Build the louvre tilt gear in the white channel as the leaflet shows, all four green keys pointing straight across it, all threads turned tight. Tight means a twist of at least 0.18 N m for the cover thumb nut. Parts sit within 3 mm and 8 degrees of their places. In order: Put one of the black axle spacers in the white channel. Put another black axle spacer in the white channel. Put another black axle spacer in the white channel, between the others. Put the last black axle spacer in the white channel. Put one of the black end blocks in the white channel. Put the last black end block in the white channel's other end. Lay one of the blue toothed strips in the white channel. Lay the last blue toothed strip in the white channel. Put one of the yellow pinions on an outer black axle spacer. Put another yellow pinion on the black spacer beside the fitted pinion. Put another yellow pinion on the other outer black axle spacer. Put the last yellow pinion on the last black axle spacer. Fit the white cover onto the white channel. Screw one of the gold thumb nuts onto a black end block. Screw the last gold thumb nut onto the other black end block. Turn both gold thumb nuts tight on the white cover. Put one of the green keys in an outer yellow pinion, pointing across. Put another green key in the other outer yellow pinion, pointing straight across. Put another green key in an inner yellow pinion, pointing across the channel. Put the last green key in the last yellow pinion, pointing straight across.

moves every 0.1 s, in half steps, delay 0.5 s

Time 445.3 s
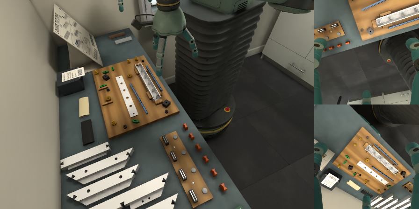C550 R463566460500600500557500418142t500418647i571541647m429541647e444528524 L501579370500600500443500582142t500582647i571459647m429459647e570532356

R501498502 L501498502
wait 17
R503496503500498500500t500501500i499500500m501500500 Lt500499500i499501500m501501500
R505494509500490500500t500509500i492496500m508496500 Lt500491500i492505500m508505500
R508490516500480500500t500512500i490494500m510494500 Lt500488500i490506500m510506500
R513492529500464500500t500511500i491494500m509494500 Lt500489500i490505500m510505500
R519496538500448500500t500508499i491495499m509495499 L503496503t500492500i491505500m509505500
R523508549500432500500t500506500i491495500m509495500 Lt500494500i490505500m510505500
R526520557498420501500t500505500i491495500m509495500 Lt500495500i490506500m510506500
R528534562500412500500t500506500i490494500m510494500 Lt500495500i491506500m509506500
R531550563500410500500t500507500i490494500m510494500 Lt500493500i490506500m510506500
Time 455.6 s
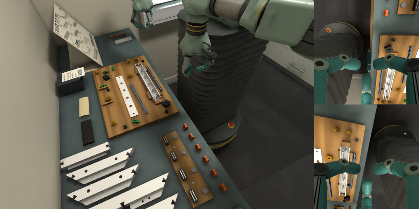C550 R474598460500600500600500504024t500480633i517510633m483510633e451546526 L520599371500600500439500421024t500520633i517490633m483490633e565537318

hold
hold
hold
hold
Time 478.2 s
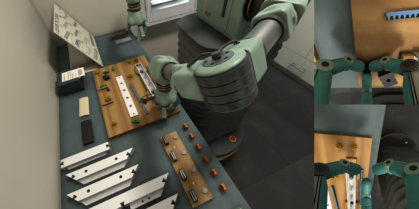C550 R464615466500600500600500496022t500481632i517509632m483509632e468556536 L496646364500600499421500562011t500513632i511494632m487493632e526552310

L444488628
L449494618
L457502600503500501500
L465508582
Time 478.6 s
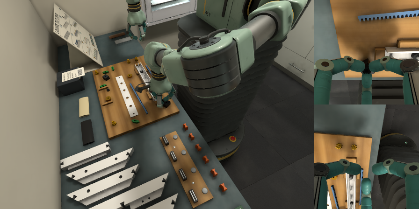C550 R464615466500600500600500496022t500481632i517509632m483509632e468556536 L490638375500600499421500562011t500513632i511494632m487493632e518549318

L475514559
L485516538
L493512520
L497506510
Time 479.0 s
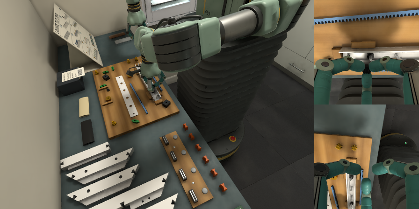C550 R464615466500600500600500496022t500481632i517509632m483509632e468555536 L481635395500600499421501562011t500513632i511494632m487493632e504549335

hold
hold
hold
L503504497501500502500
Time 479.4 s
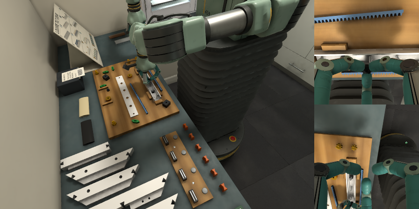C550 R464615466500600500600500496022t500481632i517509632m483509632e468555536 L476637406500600500421500562011t500513632i511494632m487493632e499552345

L503508497503500503500
L503510497
L501510497
L501508497
L502506499
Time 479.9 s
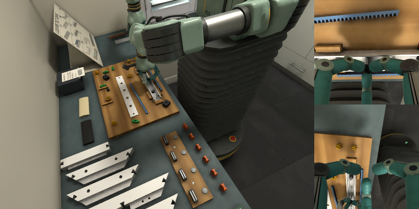C550 R464615466500600500600500496022t500481632i517509632m483509632e468555536 L475638408500600500421500562011t500513632i511494632m487493632e498553347

hold
hold
hold
hold
